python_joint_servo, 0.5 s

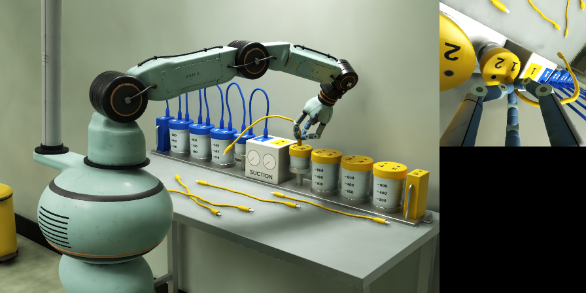R joints 20 69 34 31 87 -111, 651 -112 173, -2 53 -84, 9 84 53, 3, tips 0 -6 141, 11 4 146, -9 5 146. Torso joints 315. Base. Camera -983 -1177 676, 73 63 -27, 66 -75 0
arm.servo_j([0.355, 1.210, 0.592, 0.546, 1.514, -1.945])
arm.gripper.move(0.003)
arm.move_thumb(0.000, -0.006, 0.141)
arm.move_index(0.011, 0.004, 0.146)
arm.move_middle(-0.009, 0.005, 0.146)
torso.move(0.315)
base.move(0.000, 0.000, 0.000)

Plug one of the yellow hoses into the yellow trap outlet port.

arm.servo_j([0.350, 1.250, 0.554, 0.543, 1.514, -1.939])
arm.gripper.move(0.015)
arm.move_thumb(0.000, 0.004, 0.135)
arm.move_index(-0.019, -0.011, 0.124)
arm.move_middle(0.019, -0.010, 0.124)
